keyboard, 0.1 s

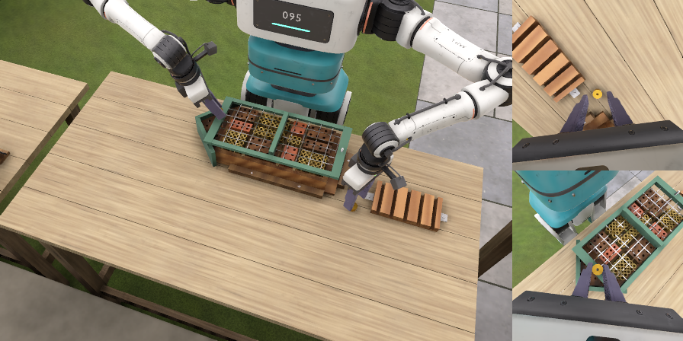R -102 902 810, 37 92 13, 34 0 -94, 25. L 270 978 565, 0 100 0, -75 0 -67, 45. Base. Camera 1029, 0 83 56, 100 -1 0

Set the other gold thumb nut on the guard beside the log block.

R> f1 x11
